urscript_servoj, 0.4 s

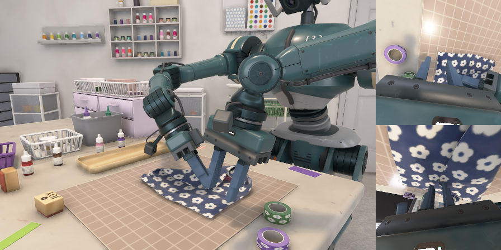R joints 78 23 -92 74 -65 63 -90, 495 0 30, -19 56 -81, -78 -58 -22, 18. L joints 98 27 -110 82 -81 60 52, 558 95 67, 16 -20 -97, -2 -98 20, 36. Torso joints 272. Base. Camera 889 360 271, -67 -71 -21, -73 68 -1
servoj([1.3634, 0.4096, -1.6098, 1.2925, -1.1338, 1.1069, -1.5671]) # right
rq_move(213) # right
servoj([1.7072, 0.4782, -1.9223, 1.4338, -1.4059, 1.0465, 0.9117]) # left
rq_move(171) # left
set_torso([0.272])
set_base([0.000, 0.000, 0.0000])

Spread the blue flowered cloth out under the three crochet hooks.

servoj([1.4308, 0.4258, -1.6008, 1.3002, -1.1233, 1.1505, -1.4688]) # right
rq_move(171) # right
servoj([1.6947, 0.4317, -1.9068, 1.3704, -1.3753, 1.1241, 0.6883]) # left
set_base([0.000, 0.000, 0.0001])
